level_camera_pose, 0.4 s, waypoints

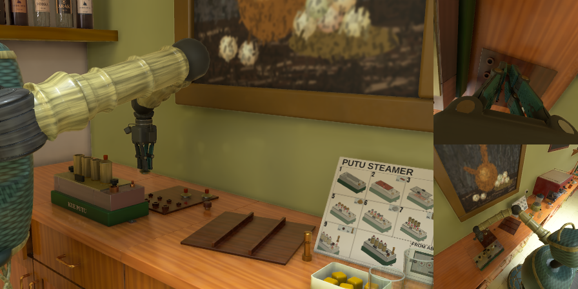R -265 407 1733, 0 100 0, 68 0 74, 9. Base. Camera 536, 0 19 98, 100 -1 0
R434602683500600500568500574009 B500500500

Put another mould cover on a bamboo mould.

R409582665499600499568501574006
